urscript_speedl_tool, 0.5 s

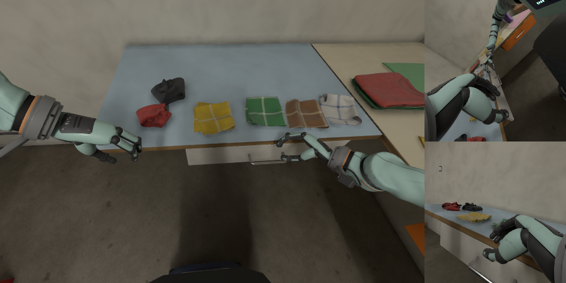R 211 414 261, -71 70 11, -22 -37 90, 22, tips 13 23 104, 18 57 105, 4 57 105. L -167 299 169, 14 99 2, -97 14 -18, 30, tips 12 -18 104, 18 -60 105, 3 -60 106. Base. Head -5 38. Camera 564, 2 82 57, 100 -3 0

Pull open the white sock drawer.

speedl(in_tool([-0.078, -0.049, 0.055, -0.36, -0.13, -0.15]), a=5) # right
rq_move(182) # right
set_thumb([0.000, 0.000, 0.000]) # right
set_index([0.000, 0.000, 0.000]) # right
set_middle([0.000, 0.000, 0.000]) # right
speedl(in_tool([0.001, 0.000, 0.000, 0.00, 0.00, 0.00]), a=5) # left
rq_move(161) # left
set_thumb([0.000, 0.000, 0.000]) # left
set_index([0.000, 0.000, 0.000]) # left
set_middle([0.000, 0.000, 0.000]) # left
set_base([0.000, 0.000, 0.000])
set_head([0.00, 0.00])
